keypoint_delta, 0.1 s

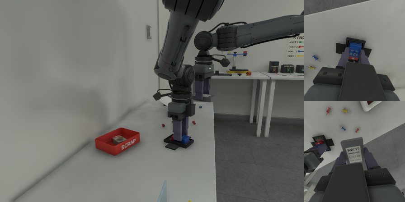R 201 176 779, 0 100 0, 60 0 80, 57. L 94 287 641, 0 100 0, -60 0 -80, 33. Base. Camera 318, -1 25 97, 100 2 0

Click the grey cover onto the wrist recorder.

R500500500505500508494500493 L501503500519500527479500474 B500500500
